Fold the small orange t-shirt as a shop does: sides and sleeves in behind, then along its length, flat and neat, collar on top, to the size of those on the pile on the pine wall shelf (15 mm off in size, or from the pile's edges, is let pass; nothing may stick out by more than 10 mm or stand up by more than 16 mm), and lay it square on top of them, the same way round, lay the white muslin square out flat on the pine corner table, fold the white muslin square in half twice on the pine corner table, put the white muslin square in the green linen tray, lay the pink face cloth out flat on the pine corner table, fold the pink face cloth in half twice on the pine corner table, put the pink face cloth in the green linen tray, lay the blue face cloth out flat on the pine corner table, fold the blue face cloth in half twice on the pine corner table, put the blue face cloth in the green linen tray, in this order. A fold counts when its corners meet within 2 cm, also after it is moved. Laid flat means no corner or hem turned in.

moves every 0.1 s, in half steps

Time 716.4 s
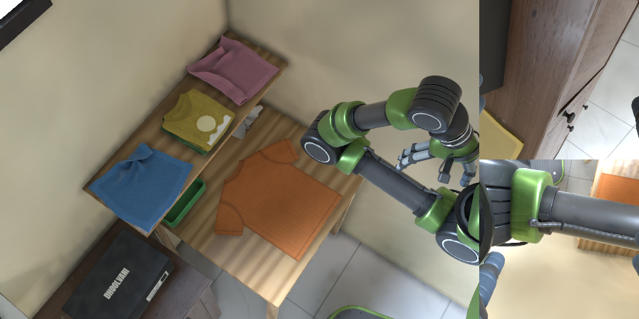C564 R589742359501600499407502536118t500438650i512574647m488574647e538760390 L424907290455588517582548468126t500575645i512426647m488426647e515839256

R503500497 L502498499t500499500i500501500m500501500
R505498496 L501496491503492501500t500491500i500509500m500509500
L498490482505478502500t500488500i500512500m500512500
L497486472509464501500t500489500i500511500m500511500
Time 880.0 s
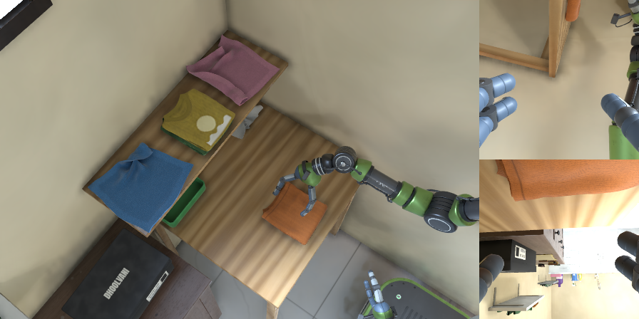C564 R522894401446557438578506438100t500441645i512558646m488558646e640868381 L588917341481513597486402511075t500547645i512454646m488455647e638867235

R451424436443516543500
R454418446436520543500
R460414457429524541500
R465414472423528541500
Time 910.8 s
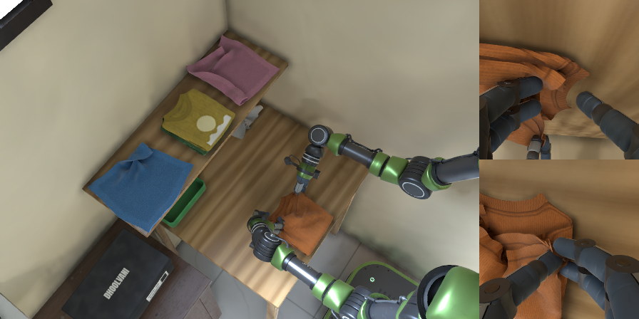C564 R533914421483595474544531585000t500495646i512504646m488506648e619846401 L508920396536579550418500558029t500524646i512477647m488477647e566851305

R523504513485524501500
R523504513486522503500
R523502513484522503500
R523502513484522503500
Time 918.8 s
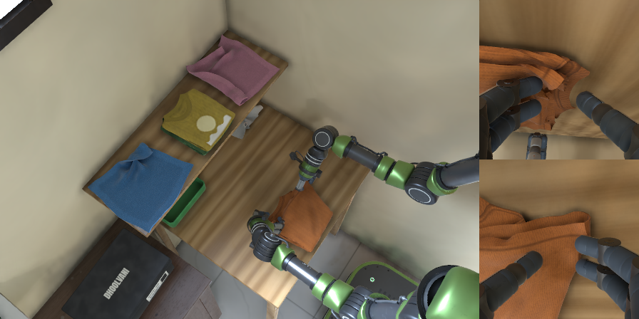C564 R539916428495600493561509579028t500477645i512522646m488522647e623848397 L508920396536579550418500558029t500524646i512477647m488477647e566851305

hold
hold
hold
R497504492499498503500
R494508487495498504500
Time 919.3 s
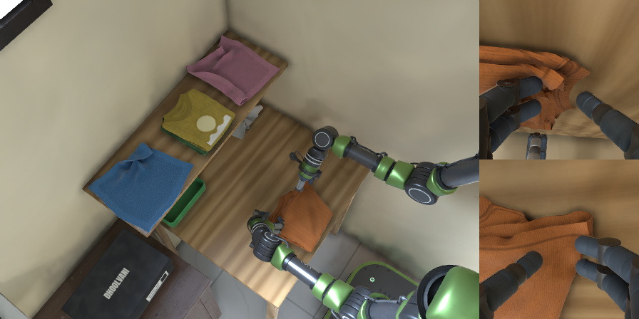C564 R538916427494600492560509579028t500477645i512522646m488522647e623848397 L508920396536579550418500558029t500524646i512477647m488477647e566851305

R492512482494496506500
R491512480492496507500
R491512480492496507500
R491514480492496507500
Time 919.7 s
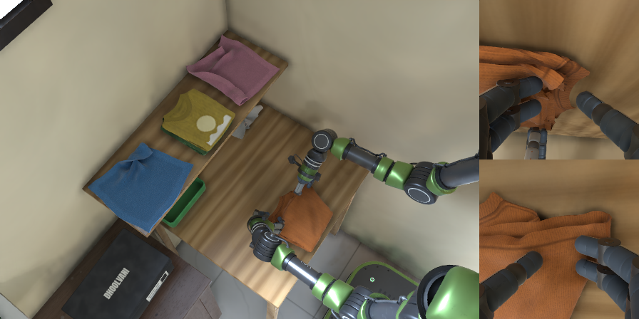C564 R537918424491599488558515580028t500477645i512522646m488522647e622848397 L508920396536579550418500558029t500524646i512477647m488477647e566851305

R492516484
R494516489
R497516492
R498516494 Li500499500
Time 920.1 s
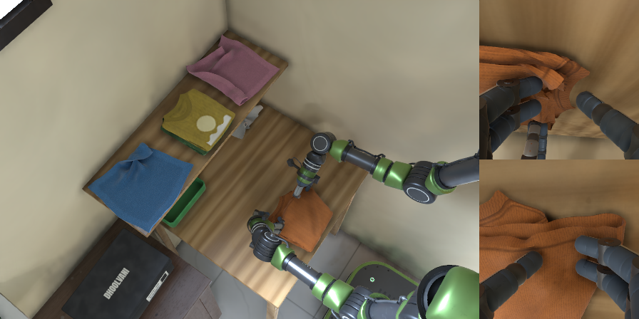C564 R535920422490599486557517580028t500477645i512522646m488522647e621848398 L508920396536579550418500558029t500524646i512477647m488477647e566851305

hold
R499506498
hold
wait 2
R499498498t500504500i500496500m500495500
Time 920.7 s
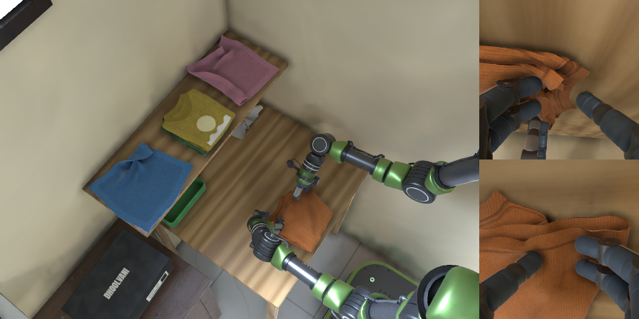C564 R535922422490599486557517580028t500477645i512522646m488522646e621847398 L508920396536579550418500558030t500524646i512477647m488477647e566851305

R499498496
R498498494t500504500i500496500
R497498492t500504500i500495500m500495500
R497496492t500504500m500495500
